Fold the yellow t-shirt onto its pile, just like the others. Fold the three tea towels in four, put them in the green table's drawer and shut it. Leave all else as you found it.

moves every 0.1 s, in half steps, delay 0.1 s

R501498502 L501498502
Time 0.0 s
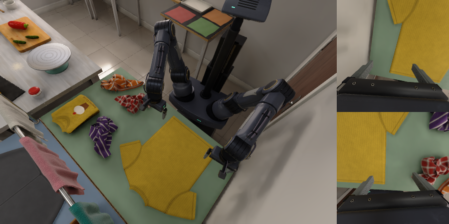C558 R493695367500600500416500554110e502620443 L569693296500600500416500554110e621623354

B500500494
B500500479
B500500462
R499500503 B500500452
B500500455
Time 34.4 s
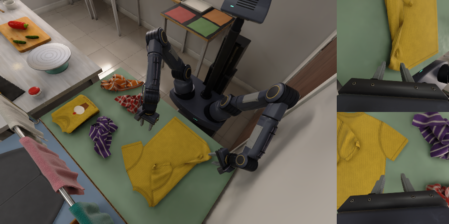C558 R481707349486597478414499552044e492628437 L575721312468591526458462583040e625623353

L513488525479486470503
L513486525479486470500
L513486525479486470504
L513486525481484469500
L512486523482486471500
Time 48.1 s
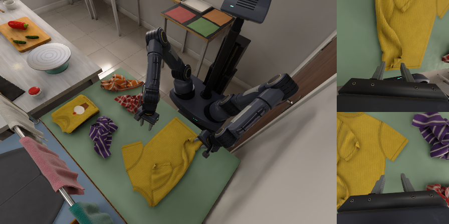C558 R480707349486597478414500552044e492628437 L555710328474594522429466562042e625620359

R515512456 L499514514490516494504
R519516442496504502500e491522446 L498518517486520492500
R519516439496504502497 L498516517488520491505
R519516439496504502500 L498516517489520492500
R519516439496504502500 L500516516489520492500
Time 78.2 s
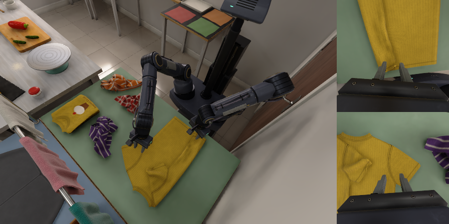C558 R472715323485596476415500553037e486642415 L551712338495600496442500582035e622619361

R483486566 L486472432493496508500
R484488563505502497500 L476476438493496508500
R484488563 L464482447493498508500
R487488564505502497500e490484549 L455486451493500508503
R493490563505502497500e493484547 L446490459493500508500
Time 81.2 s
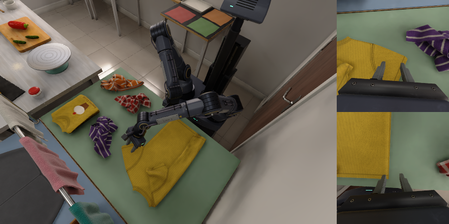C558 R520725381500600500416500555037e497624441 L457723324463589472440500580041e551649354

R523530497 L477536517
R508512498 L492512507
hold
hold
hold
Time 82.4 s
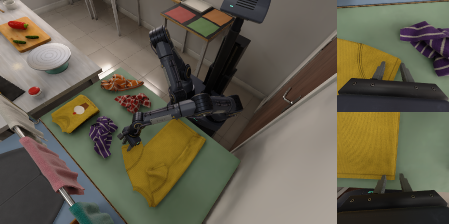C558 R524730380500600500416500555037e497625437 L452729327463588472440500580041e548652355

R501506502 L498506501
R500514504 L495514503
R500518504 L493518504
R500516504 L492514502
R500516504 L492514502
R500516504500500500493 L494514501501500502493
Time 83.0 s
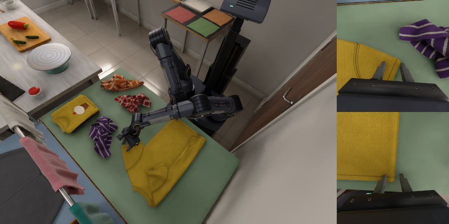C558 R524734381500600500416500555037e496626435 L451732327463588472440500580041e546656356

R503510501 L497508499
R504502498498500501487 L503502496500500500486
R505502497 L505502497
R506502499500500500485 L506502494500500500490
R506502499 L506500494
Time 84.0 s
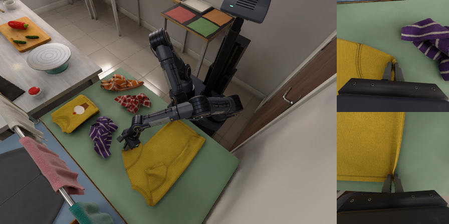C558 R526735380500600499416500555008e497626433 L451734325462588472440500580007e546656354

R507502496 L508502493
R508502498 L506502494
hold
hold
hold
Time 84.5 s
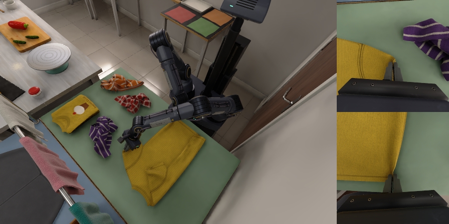C558 R527735379500600499416500555003e497626432 L452734324462588472440500580003e547655354

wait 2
R504492498503500501500 L507484496503500501500
R505484497504502503500 L512468493505498502500
R509478495503502505500 L515454490508498502500
R510478497503502505500 L517456489508496502500
R511476494503502505500 L517454486508496502500
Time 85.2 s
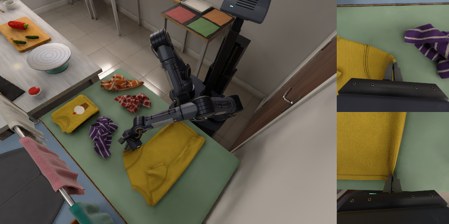C558 R528731379497600502417497556003e499626432 L454727322462589475439496579003e551652351

R510478493503502505500 L521452484508496502500
R511478492503502505500 L523452483509496504500
R511478492505504504500 L525452479509496504500
R513476491505504504500 L527454479509496504500
R515476490503502505500 L531454474511496503500
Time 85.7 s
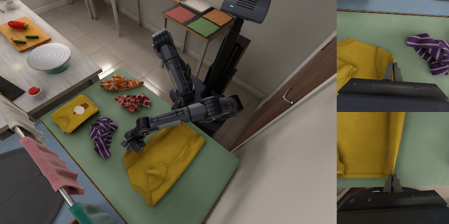C558 R530726376493600505419491558003e501625430 L460715317460589480436488576003e558646347

R517478489504502507500 L534454475511496503500
R517480489504504507500 L535458472511496503500
R517482486506504506500 L538460470511496503500
R517482486506504506500 L541464466512494505500
R519486485506504506500 L543468465512494505500
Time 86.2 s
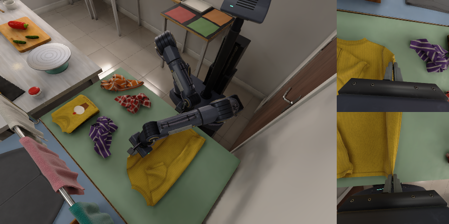C558 R534721373488599509421485559003e505625425 L469705309457590488434478572003e568642342

R519488485504504507500 L541474466512496505500
R519490485504502507500 L542482464511496503500
R521492484504502507500e511510467 L544488463511494503500
R521496484504504507500 L546492464512494505500
R521500484504504507500 L544498465512496505500
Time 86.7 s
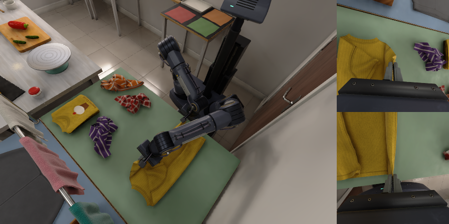C558 R539719368482597514424478561003e509627417 L480700300454589495432469566003e578640336

R519504485504504507500 L543506465511496503500
R519506485506504506500 L543512465511494503500
R519508485506504506500 L543518465512494505500
R517510486504502507500 L539522467512496505500e531518469
R516512487504502507500 L537526468511496503500e528522469
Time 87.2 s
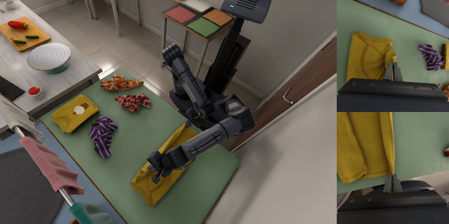C558 R544720364477596518427471562003e514630409 L491704291451587502431459559003e587642329

R515514490504504507500 L537532471511496503500
R515516490503504505500 L533536473511494503500
R515516490503502505500 L531538477511496503500
R511516492505502504500 L527538479511496503500
R511518492506504506500 L525540479509496504500
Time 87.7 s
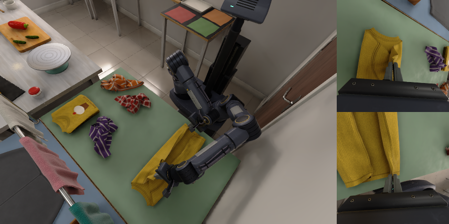C558 R548725361473594522431465563003e519634402 L499713283448585508430452553003e593648323

R510520493503504505500 L523540483509496504500
R509518495503502505500 L520540487508496502500
R507518496503502505500 L517540489508496502500
R507516496503502505500 L515538490508496502500
R505516497502502504500 L513534491506496503500
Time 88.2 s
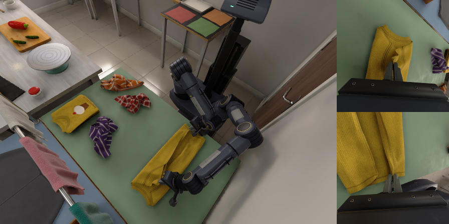C558 R550730359469591526434459563003e524638396 L504724279445583513429446546003e596653318

R504514498502502504500 L510530493505498502500
R503508501 L505518497503498501500
L503506501
hold
hold
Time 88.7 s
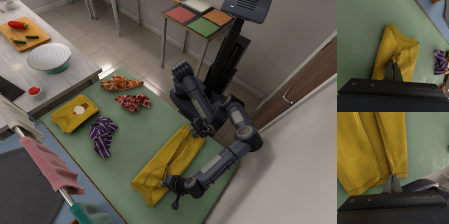C558 R551732358468591527435458563003e525639394 L506728278444582514429445544003e597656316

hold
hold
R499500503 L497498504
R496500502 L496498505
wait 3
R503500501496498493510 L504500503493500490510
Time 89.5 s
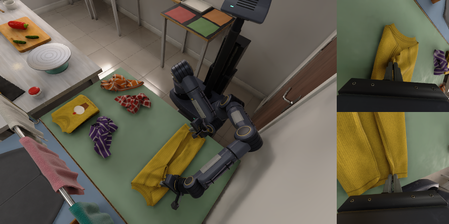C558 R550732358468591527435458563003e525639394 L505729278445582514429445544003e596656316

R506502499491494487512 L508500502483500482514
R507500496488492482500 L511498503478500476500
R509500495488494482514 L516500500478500476520
R508500493486498483500 L518502499478500476500
R509498495486498483504 L521502498479500477509
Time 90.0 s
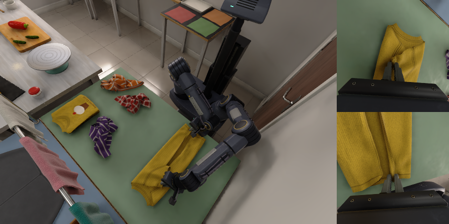C558 R552732357479596519428472563017e519637398 L508729278459591501422464551021e590649323

R509494495488500486500e475494513 L525500496483500482500
R507488496491500491503e482498510 L529502491491500487500
R505484497495498496500 L531502486
R500480500495496496503 L533500485
R495478503497494495500 L531494486497500499500
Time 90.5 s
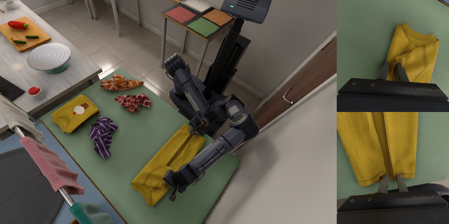C558 R553730355487599511425483564026e515635402 L515730275470595492418479554023e591646325

R492478507496492493504 L527490490496502497505
R490478507494492494500 L519480497496506493500
R489478508493492492504 L514470501494508489509
R489478508493490492500 L512464505493508488500
R489478508494490494503 L511464508493508488513
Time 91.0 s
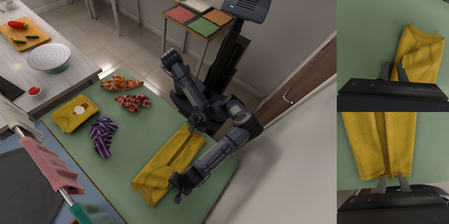C558 R551724356493600505420491559033e510632409 L520726273475596490420485558026e592643327

R489478508494492494500 L511464508493510488500
R489478508496492493504 L508462507492510489504
R490478510496492493500 L508462507492510489500
R491480509494492494500 L508464507493508488500
R494486506495494496500 L507478505
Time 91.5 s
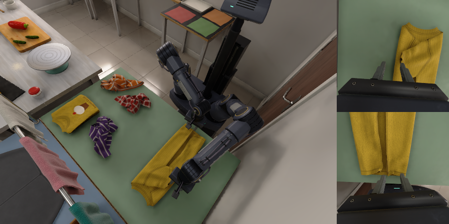C558 R548719358498600501415498553040e505629416 L523717275484598485424497565040e591639331

L504490503498502496500
hold
hold
R494496506497490499500 L515498524500514500500
R488494511495478498503 L530498543500526500500
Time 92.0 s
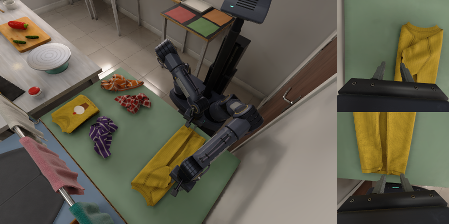C558 R548718358500600499414500551040e504629417 L523715275486598484425500566040e592638332

R484492516493470499500 L540494553501534502500
R485494515491470500500 L540494553501534502503
R483494511491470500500 L541494551500534500500
R484494513493470499500 L539496552500534500500
R484494513493470499500 L539496552502534499500
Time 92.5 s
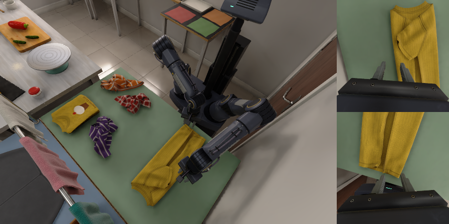C558 R544717361501600493404503528043e500628425 L533714288482598489447500585040e606631338

R485494515493472499500 L541496551502532499504
R483492514491472500500 L539494552502534499500
R484492513490470499503e478500530 L542494552500534500500
R484494513493470499500e477502529 L540496553500534500500
R485494515493472499504e481502528 L539496552503532501500
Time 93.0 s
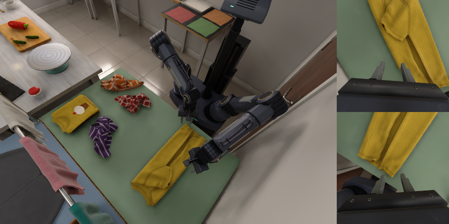C558 R540715364505599486400505501043e495627432 L544713300480598495475500597044e617626345

R487496514493472499500 L538496550502532499503
R489496513493470499500 L541496551502532499500
R494498510493470499500 L539498552500534500500
R497500506493472499500 L537500551501534502500
R502504504493472499500 L532502551501534502500
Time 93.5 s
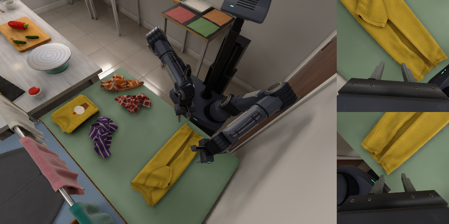C558 R537714367510598482403505475047e492628439 L554713313479598502505499600047e625622354

R505506502493472499500 L530506547502532504500
R509508500493470499500 L528508548503532505500
R509508500493470499500 L526510547503532505500
R512508501495470498500 L524512548503532505500
R512508501495472498500 L522512549501532506500
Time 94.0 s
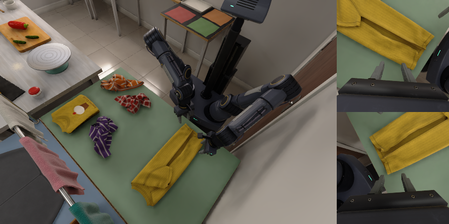C558 R538716367516597479413503450047e488630438 L561715325477597510533498594047e630621361

R511510499494472501500 L524512548501534506500
R511512499494470501500 L525512550500534504500
R513516500493470499500 L524518548502532504500
R513522500495472498500 L520524546502530504500
R513534500496480500500e482524471 L517538541502522504500
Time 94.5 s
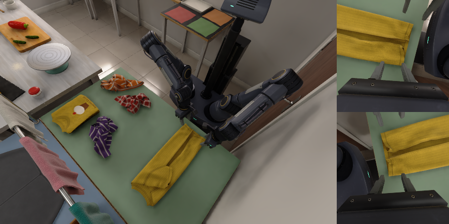C558 R541720366522595479429501430047e484634435 L566719338477596518559499581047e632619366

R513544500 L517546536502514504500
R512532501500496500500 L511534524501506502500
hold
hold
L501498502
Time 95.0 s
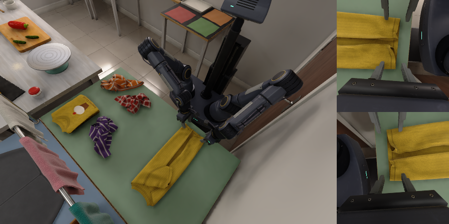C558 R544727366523595480435500424047e483637429 L569727343477595520566500575047e632620365

hold
hold
hold
L503500501
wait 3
R501508502 L499506503
R501514502500500500497 L498514505500500500497
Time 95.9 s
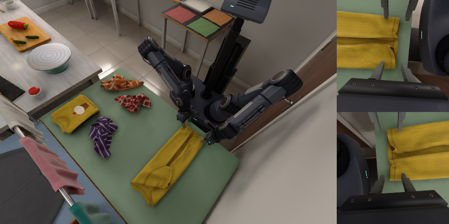C558 R544727366523595480435500424047e483637429 L569727343477595520566500575047e632620365

R504518503 L499518507
R504518503 L498518505
R504518503 L500518504
R503518501 L499518507
R503518501 L499518507
